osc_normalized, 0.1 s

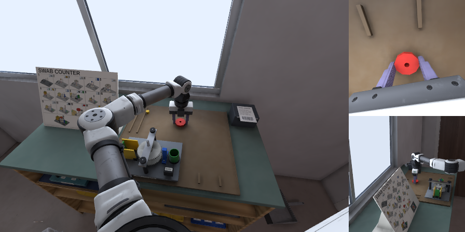R 759 -249 27, 1 0 -100, -39 -92 0, 54. Base. Head -20 43. Camera 248 -28 594, 68 -25 -69, -34 -94 0

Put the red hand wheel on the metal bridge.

[0.000, 0.000, 0.016, 0.000, 0.000, 0.000, 0.20, 0.000, 0.000, 0.000, 0.000, 0.000]
